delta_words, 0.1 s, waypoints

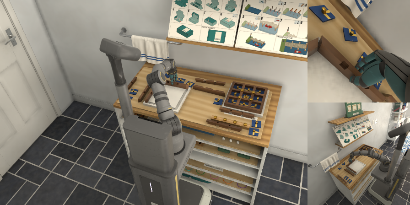R 0 1287 1563, -10 98 -19, 42 22 88, 13, tips 12 25 105, 18 50 106, 3 51 105. Base. Camera 1341, -7 68 73, 99 11 0

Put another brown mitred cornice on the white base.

R right 1 down 2 away 2 close 13t501503499i500498500m500499500 B500500500
